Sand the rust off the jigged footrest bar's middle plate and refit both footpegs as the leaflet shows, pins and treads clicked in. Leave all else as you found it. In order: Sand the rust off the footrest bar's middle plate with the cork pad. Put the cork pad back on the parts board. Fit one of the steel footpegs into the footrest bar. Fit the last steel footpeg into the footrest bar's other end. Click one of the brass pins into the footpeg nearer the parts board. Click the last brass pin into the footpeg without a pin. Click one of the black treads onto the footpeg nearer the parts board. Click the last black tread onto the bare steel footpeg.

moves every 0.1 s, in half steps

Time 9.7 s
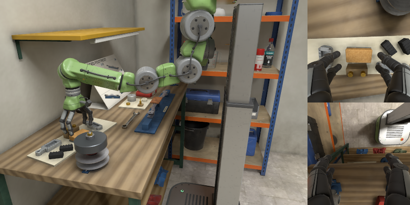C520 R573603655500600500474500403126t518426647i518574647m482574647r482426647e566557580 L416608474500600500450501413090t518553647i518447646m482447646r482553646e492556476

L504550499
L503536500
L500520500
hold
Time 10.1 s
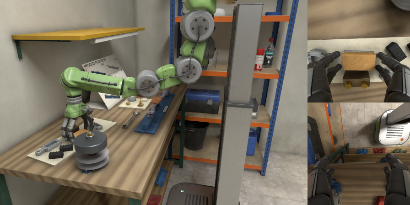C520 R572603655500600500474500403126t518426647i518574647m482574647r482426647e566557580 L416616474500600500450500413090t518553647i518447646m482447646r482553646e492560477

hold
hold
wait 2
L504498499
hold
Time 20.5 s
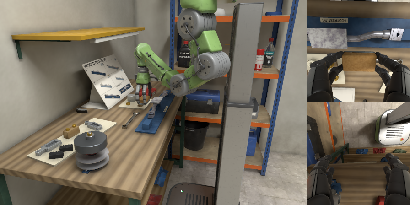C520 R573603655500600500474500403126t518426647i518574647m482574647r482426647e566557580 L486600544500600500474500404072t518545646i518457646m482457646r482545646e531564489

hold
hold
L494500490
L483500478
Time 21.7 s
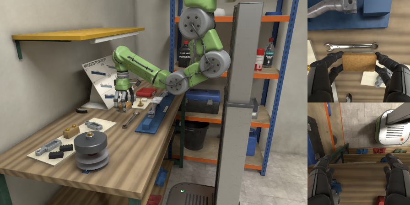C520 R573603655500600500474500403126t518426647i518574647m482574647r482426647e566558580 L460601518501600500468500405072t518545646i518457646m482457646r482545646e525561485

L425502422500510503500
L425502422500510503500
L426502421498510501500
L426502421498512501500
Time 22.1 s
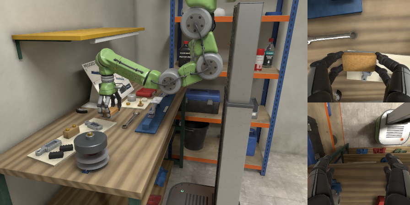C520 R573603655500600500474500403126t518426647i518574647m482574647r482426647e566558580 L444602503501600500461500408072t518545646i518457646m482457646r482545646e516559484

L425500422498512501500
L425500422498510501500
L425500422500510503500
L426506424500510503500
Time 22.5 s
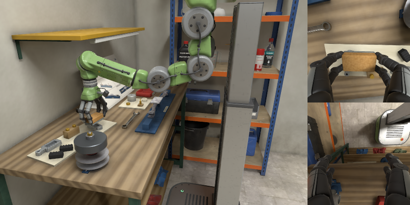C520 R572603655500600500474500403126t518426647i518574647m482574647r482426647e566558580 L428602487501600500454501411072t518545646i518457646m482457646r482545646e503556481

L434526433500508503500
L446546444
L468556467498502501500
L488552486
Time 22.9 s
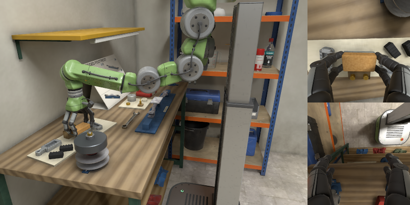C520 R572603655500600500474500403126t518426647i518574647m482574647r482426647e566558580 L417611475501600500451501413072t518545646i518457646m482457646r482545646e493556477

L500540500
L503526503
L503512503
hold
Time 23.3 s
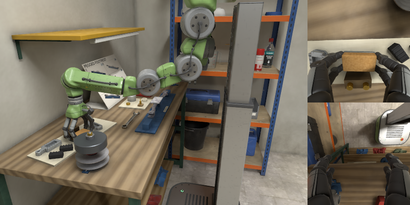C520 R573603655500600500474500403126t518426647i518574647m482574647r482426647e566558580 L417617475500600500451500413072t518545646i518457646m482457646r482545646e493559477

hold
Lt500460490i500556478m500556478r500442478
Lt500486499i500521497m500521497r500478498
Lt500501500i500500501m500500501r500500501
Lt500501500i500499500m500499500r500501500
Lt500502500i500499500m500499500r500501500
Lt500501500i500499500m500499500r500501500
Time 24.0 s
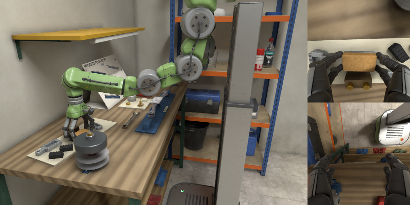C520 R573603655500600500474500403126t518426647i518574647m482574647r482426647e566558580 L417617475500600500451500413078t518548646i518454646m482454646r482548646e493559477

Lt500504500i500495500m500495500r500504500
Lt500504500i500494500m500494500r500505500
Lt500502501i500496500m500496500r500503500
Lr500500501
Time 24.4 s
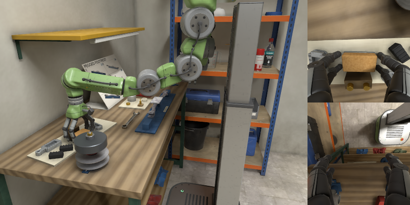C520 R573603655500600500474500403126t518426647i518574647m482574647r482426647e566558580 L417617475500600500451500413087t518552646i518449646m482449646r482552646e493559477

L502496499r500499500
L502486499r500499500
L503472503
L507450515501502502500
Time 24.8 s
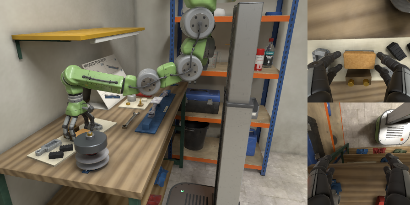C520 R572603655500600500474500403126t518426647i518574647m482574647r482426647e566558580 L417613476500600500450500413086t518551647i518449646m482449646r482551646e493558477

L513438534500506500500
L523450560500510500500
L530474583500516500500
L533492590502518499500
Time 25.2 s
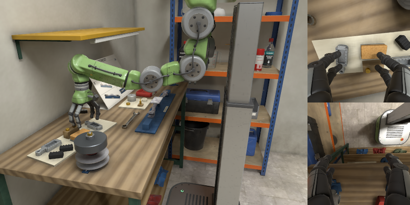C520 R573603655500600500474500403126t518426647i518574647m482574647r482426647e566558580 L421605489499600500443499418086t518551647i518449646m482449646r482551646e497556481

L530498583502516499500
L523500563502510499500
L516500539500506500500
L509500519
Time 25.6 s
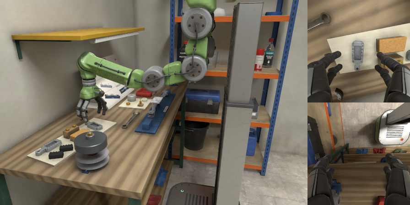C520 R573603655500600500474500403126t518426647i518574647m482574647r482426647e566558580 L426605501500600500438499422086t518551647i518449646m482449646r482551646e500557486

hold
hold
hold
Lt500494500i500506500m500506500r500494500
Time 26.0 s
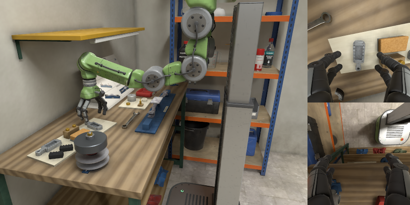C520 R573603655500600500474500403126t518426647i518574647m482574647r482426647e566558580 L426605501500600500438500422086t518551647i518449646m482449646r482551646e500557486

Lt500489500i500512500m500512500r500488500
Lt500489500i500513500m500512500r500488500
Lt500492500i500512500m500512500r500488500
Li500505500m500505500r500495500
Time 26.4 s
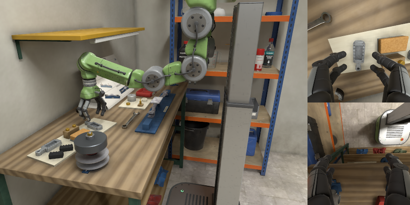C520 R573603655500600500474500403126t518426647i518574647m482574647r482426647e566558580 L426605501500600500438500422060t518539647i518463646m482463646r482537646e500557486

Lt500496500i500505500m500505500r500495500
Lt500495500i500504500m500504500r500496500
Lt500495500
Lt500494499i500509499m500509499r500491499
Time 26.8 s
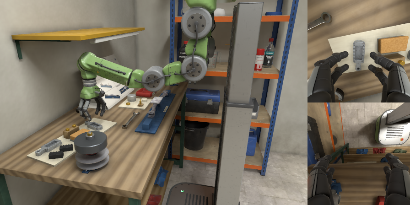C520 R573603655500600500474500403126t518426647i518574647m482574647r482426647e566558580 L426605501500600500438500422050t518534647i518467646m482467646r482533646e500557486

Lt500481495i500528492m500528492r500472492
L503506497t500499500i500499500m500499500r500501500
L505520496500502500500t500505501
L505538496
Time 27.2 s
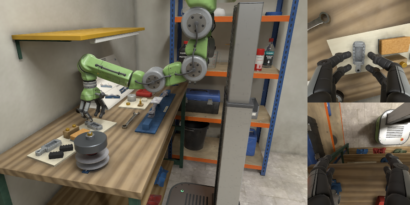C520 R573603655500600500474500403126t518426647i518574647m482574647r482426647e566558580 L426608501500600500437500422043t518530646i518472646m482471646r482529646e500558486

L503552497
L502554499
L502540499
L502522499
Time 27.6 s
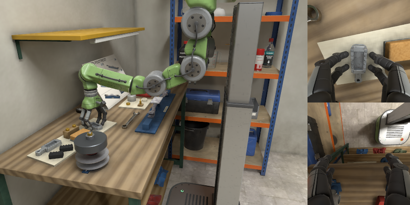C520 R572603655500600500474500403126t518426647i518574647m482574647r482426647e566558580 L426618501500600500437500422048t518532646i518468646m482468646r482533646e501562486

hold
hold
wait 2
Lt500496500i500504500m500504500r500495500
hold
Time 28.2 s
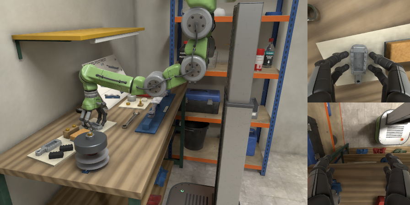C520 R573603655500600500474500403126t518426647i518574647m482574647r482426647e566558580 L426618501500600500437500422047t518532646i518468646m482468646r482532646e501563486

Lt500495500i500504500m500504500
Lt500496500i500504500m500504500r500495500
Lt500496500i500504500m500504500r500496500
Lt500496500i500504500m500504500r500496500
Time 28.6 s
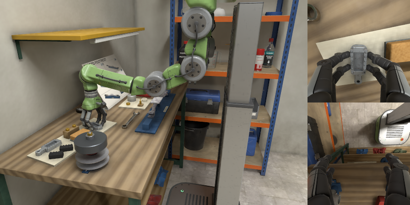C520 R573603655500600500474500403126t518426647i518574647m482574647r482426647e566558580 L426618501500600500437500422037t518526647i518473646m482473646r482526647e501563486

Lt500501500i500499500m500501500r500501500
Lt500490497i500515496m500514496r500485496
Lt500479493i500530489m500529489r500471489
Lt500471487i500540481m500539481r500460480
Lt500473488r500462481
Lm500538482
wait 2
L502488499
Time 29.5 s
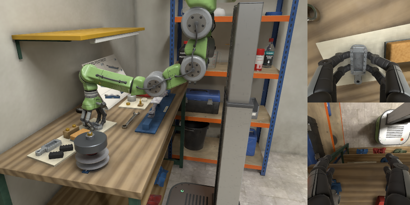C520 R573603655500600500474500403126t518426647i518574647m482574647r482426647e566558580 L426618501500600500437500422033t518524646i518475646m482475646r482524646e501563486

L502474499
L504452499
L517436498500504500500
L551438495500520500500
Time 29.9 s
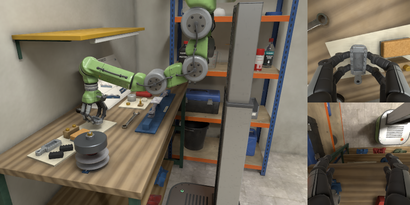C520 R572603655500600500474500403126t518426647i518574647m482574647r482426647e566558580 L428608501500600500435500424033t518524646i518475646m482475646r482524646e502560486

L586454492502538499500
L606476490502558499500
L611492491499570498500
L611502491499576498500
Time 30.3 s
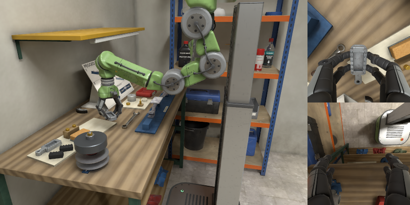C520 R573603655500600500474500403126t518426647i518574647m482574647r482426647e566558580 L449604499499600500410499457033t518524646i518475646m482475646r482524646e520560483

L611506491500578497500
L610508489500578497500
L609510485499576498500
L602510483499566498500e597498474
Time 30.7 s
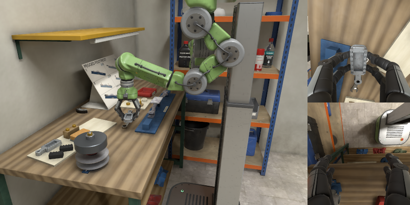C520 R573603655500600500474500403126t518426647i518574647m482574647r482426647e566558580 L471606496499600500400499509033t518524646i518475646m482475646r482524646e542558478

L592512484500550497500
L576514484500528497500
L561512484
L545512488
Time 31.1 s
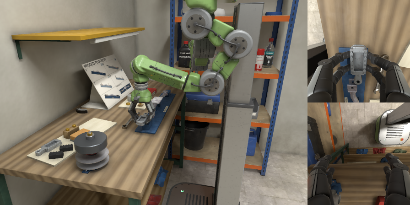C520 R573603655500600500474500403126t518426647i518574647m482574647r482426647e566558580 L486608493500600500403500526033t518524646i518475646m482475646r482524646e557558473

L533508490
L519504494
hold
hold
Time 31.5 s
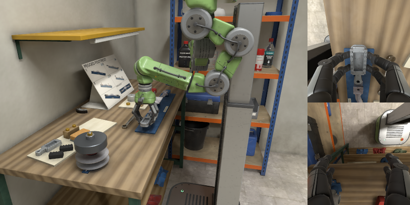C520 R573603655500600500474500403126t518426647i518574647m482574647r482426647e566558580 L489609492500600500403500526033t518524646i518475646m482475646r482524646e562558472

hold
hold
Re500498500 L501502504e499512498
Re500496500 L502506511500502500500e496518495
L504508517
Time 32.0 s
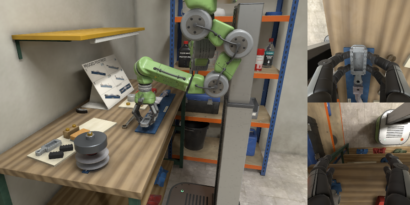C520 R573603655500600500474500403126t518426647i518574647m482574647r482426647e566558580 L489610493500600500403500526033t518524646i518475646m482475646r482524646e561560472

L504504520
L506502522
L507502523
L507502520
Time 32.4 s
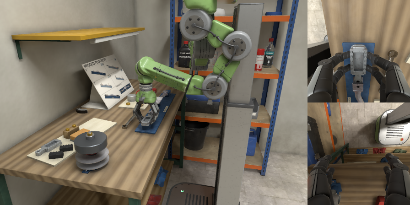C520 R573603655500600500474500403126t518426647i518574647m482574647r482426647e566557580 L490610498500600500404500527033t518523646i518475646m482475646r482524646e560561470

L506502516
L502502509
L501502504
hold
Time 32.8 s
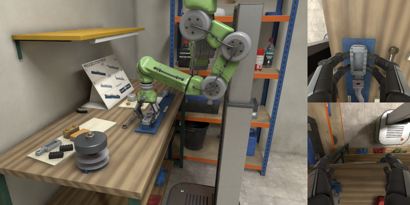C520 R573603655500600500474500403126t518426647i518574647m482574647r482426647e566557580 L491610500500600500404500527033t518523646i518475646m482475646r482524646e559562469

hold
Lt500480492i500530487m500530488r500471488
Lt500493498i500511497m500511497r500490497
Lt500501500i500500501m500500501r500501500
Lt500501500i500499500m500499500r500501500
Lt500501500i500499500m500499500r500501500
Lt500502500i500498500m500498500r500501500
Lt500505500i500495500m500495500r500505500
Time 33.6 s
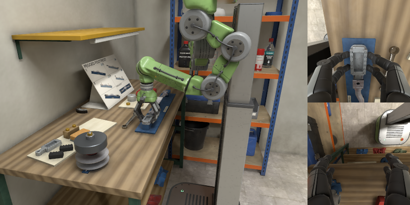C520 R573603655500600500474500403126t518426647i518574647m482574647r482426647e566557580 L491610500500600500404500527039t518527646i518471646m482472646r482527646e559562469

Lt500506500i500495500m500494500r500506500
Li500497500m500497500
Lm500499500
L499498498
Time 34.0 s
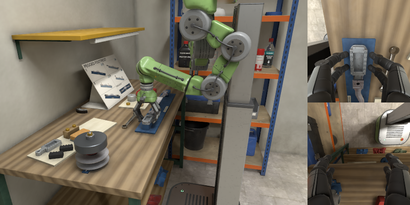C520 R573603655500600500474500403126t518426647i518574647m482574647r482426647e566557580 L491610500500600500404500527048t518532646i518468646m482468646r482532646e559562469

L499484498
L495468497
L465458493
L431460488500502500500
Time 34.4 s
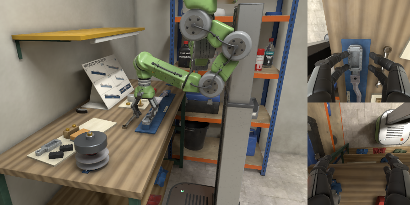C520 R573603655500600500474500403126t518426647i518574647m482574647r482426647e566557580 L486604499500600500404500527048t518532646i518468646m482468646r482532646e557559471

L402474485500504500500
L391490481500504500500
L386502482501506502500
L388508481500508503500
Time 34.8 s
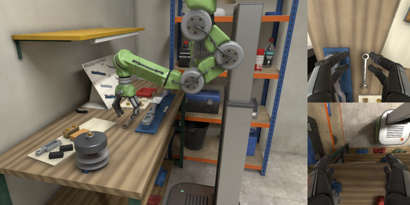C520 R573603655500600500474500403126t518426647i518574647m482574647r482426647e566557580 L464602496501600501405501530048t518532646i518468646m482468646r482532646e539558478

L390510477500508503500
L390510468500508503500
L394508460500508503500
L397508452500508503500
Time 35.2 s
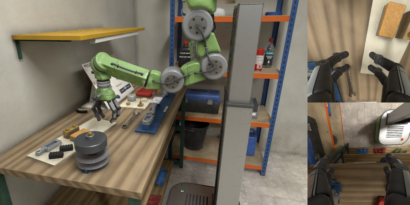C520 R573603655500600500474500403126t518426647i518574647m482574647r482426647e566557580 L442604490501600500407501536048t518532646i518468646m482468646r482532646e518557481

L402504445500506503500
L402502439500506503500
L404502438500508503500
L405502437500508503500
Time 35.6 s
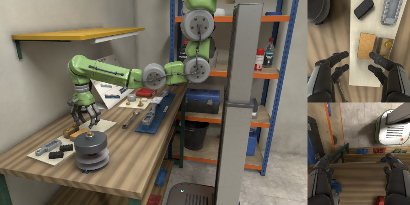C520 R572603655500600500474500403126t518426647i518574647m482574647r482426647e566557580 L421605478502600500409501540048t518532646i518468646m482468646r482532646e499553478

L406500438500508503500
L404500438500508503500
L408500440
L413500443498504504500
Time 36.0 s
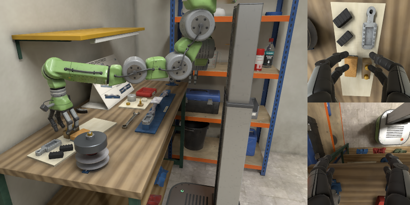C520 R572603655500600500474500403126t518426647i518574647m482574647r482426647e566557580 L402605465502600500410502544048t518532646i518468646m482468646r482532646e480545473

L432500456
L454500471
L480500486
L495498497
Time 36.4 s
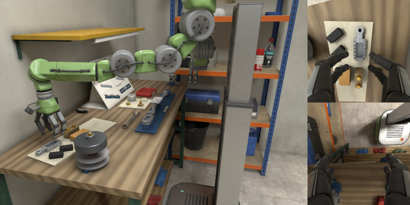C520 R572603655500600500474500403126t518426647i518574647m482574647r482426647e566557580 L394605460501600500411501545048t518532646i518468646m482468646r482532646e470537469

hold
hold
hold
hold
L501500502
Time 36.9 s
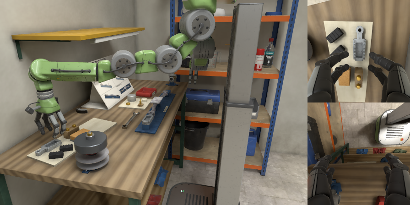C520 R572603655500600500474500403126t518426647i518574647m482574647r482426647e566557580 L393605460500600500411500545048t518532646i518468646m482468646r482532646e470538469

L503500503
hold
hold
hold
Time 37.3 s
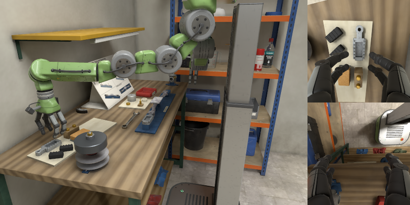C520 R573603655500600500474500403126t518426647i518574647m482574647r482426647e566557580 L394606460500600500411500545048t518532646i518468646m482468646r482532646e470538470

B501502500
B505508500
B507513500
B506511500
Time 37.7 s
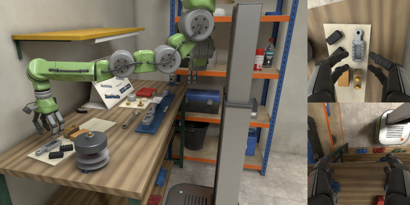C520 R570603652500600500474500403126t518426647i518574647m482574647r482426647e564557578 L391605458500600499411500545048t518532646i518468646m482468646r482532646e468538467

hold
hold
hold
hold
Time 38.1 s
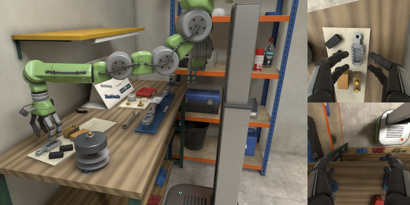C520 R569603651500600500474500403126t518426647i518574647m482574647r482426647e563557577 L390605457500600500411500545048t518532646i518468646m482468646r482532646e467538466

hold
hold
hold
hold
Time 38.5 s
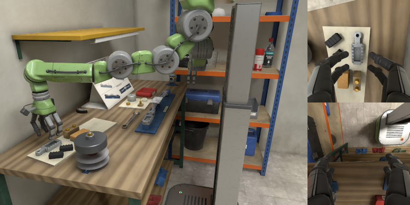C520 R569603651500600500474500403126t518426647i518574647m482574647r482426647e563557577 L390606457500600500411500545048t518532646i518468646m482468646r482532646e467538466

hold
hold
L510510502
L511526501
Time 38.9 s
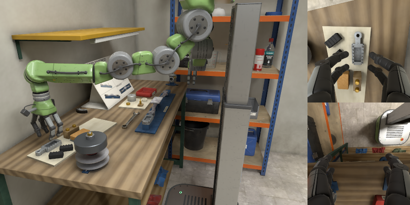C520 R570603652500600500474500403126t518426647i518574647m482574647r482426647e563557577 L391607457500600500411500545048t518532646i518468646m482468646r482532646e467539466

L510544499
L504552499
L504546499
L503530500
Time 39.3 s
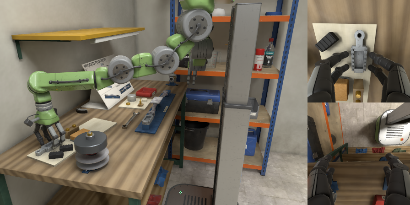C520 R569603651500600500474500403126t518426647i518574647m482574647r482426647e563557577 L392617457500600500411501545048t518532646i518468646m482468646r482532646e468542466

L503512500
hold
hold
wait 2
L503498497
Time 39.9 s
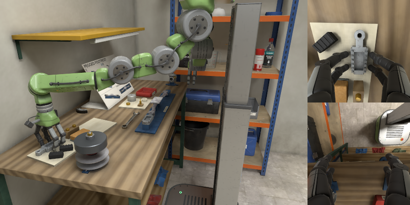C520 R569603651500600500474500403126t518426647i518574647m482574647r482426647e563557577 L392618457500600500411500545048t518532646i518468646m482468646r482532646e468543466

hold
hold
hold
L501498502t500496500i500505500m500505500r500496500
L501500502
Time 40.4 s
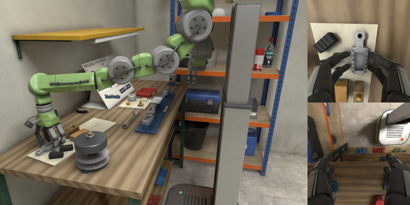C520 R569603651500600500474500403126t518426647i518574647m482574647r482426647e563557577 L392618457500600500411500545044t518530646i518470646m482470646r482531646e468543466

Lt500496500i500505500
Lt500496500i500505500m500505500r500496500
Lt500496500i500505500r500496500
Lt500496500i500505500m500504500
L503496500t500495499i500508498m500508498r500493499
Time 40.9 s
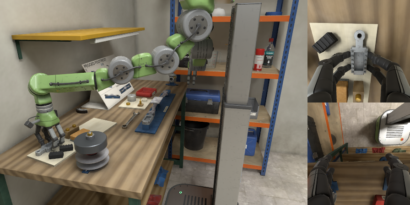C520 R569603651500600500474500403126t518426647i518574647m482574647r482426647e563557577 L392618457500600500411500545036t518527646i518474647m482474647r482527646e468543466

L503486500t500485495i500523492m500523492r500477493
L503470500t500474489i500537482m500536483r500464484
L508442506t500472488i500539480m500538481r500461481
L521426518
